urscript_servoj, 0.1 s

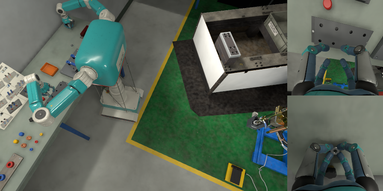R joints 63 59 -68 67 87 -78 -13, 541 -424 11, -1 0 -100, 84 54 -1, 17, tips 0 -15 122, 15 0 122, 0 15 121, -15 0 121. L joints 58 85 -52 127 -86 87 10, 357 344 138, 1 -1 -100, 71 -71 1, 40, tips 0 26 123, 27 0 123, 0 -27 123, -27 0 123. Torso joints 458. Base. Camera -459 717 1298, 9 -39 -92, -98 -20 -1
servoj([1.0962, 1.0345, -1.1874, 1.1674, 1.5113, -1.3656, -0.2273]) # right
rq_move(220) # right
set_thumb([0.000, -0.015, 0.122]) # right
set_index([0.015, 0.000, 0.122]) # right
set_middle([0.000, 0.015, 0.121]) # right
set_ring([-0.015, 0.000, 0.121]) # right
servoj([1.0040, 1.4921, -0.9052, 2.2119, -1.4945, 1.5239, 0.1736]) # left
rq_move(175) # left
set_thumb([0.000, 0.026, 0.123]) # left
set_index([0.027, 0.000, 0.123]) # left
set_middle([0.000, -0.027, 0.123]) # left
set_ring([-0.027, 0.000, 0.123]) # left
set_torso([0.458])
set_base([0.000, 0.000, 0.0000])

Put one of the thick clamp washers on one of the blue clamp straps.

servoj([1.0939, 1.0302, -1.1881, 1.1622, 1.5125, -1.3624, -0.2305]) # right
rq_move(251) # right
set_thumb([0.000, -0.009, 0.120]) # right
set_index([0.006, 0.000, 0.118]) # right
set_middle([0.000, 0.005, 0.118]) # right
set_ring([-0.006, 0.000, 0.118]) # right
servoj([1.0056, 1.4900, -0.9055, 2.2101, -1.4943, 1.5260, 0.1739]) # left
rq_move(174) # left
set_index([0.026, 0.000, 0.123]) # left
set_base([0.000, 0.000, -0.0001])
